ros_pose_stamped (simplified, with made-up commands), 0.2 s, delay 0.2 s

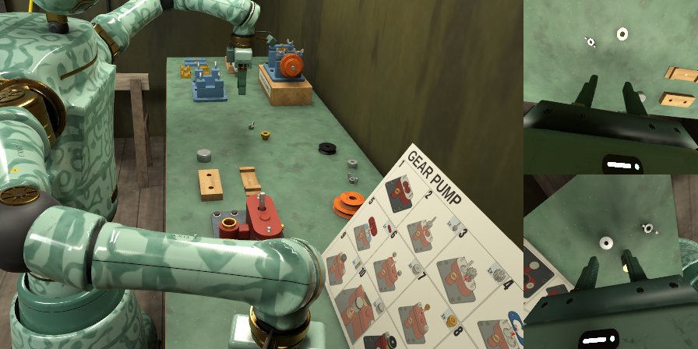R 493 -581 66, -1 -1 -100, -99 13 1, 46. L 466 332 163, -1 0 -100, 4 -100 0, 46. Base. Camera 438 -941 607, 7 86 -50, 100 -5 4
right_pose: {position: {x: 0.4929, y: -0.5815, z: 0.0657}, orientation: {x: 0.658, y: -0.753, z: -0.001, w: 0.005}}
right_gripper: {position: 0.0459}
left_pose: {position: {x: 0.4661, y: 0.3317, z: 0.1626}, orientation: {x: 1.000, y: 0.019, z: -0.005, w: 0.000}}
left_gripper: {position: 0.0462}
base: {forward: 0.0000, left: 0.0000, turn_left: 0.000}

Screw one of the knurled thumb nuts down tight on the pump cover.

right_pose: {position: {x: 0.4935, y: -0.5930, z: 0.0581}, orientation: {x: 0.656, y: -0.755, z: 0.003, w: 0.007}}
left_pose: {position: {x: 0.4663, y: 0.3320, z: 0.1624}, orientation: {x: 1.000, y: 0.019, z: -0.005, w: 0.000}}
base: {forward: 0.0001, left: 0.0002, turn_left: 0.000}
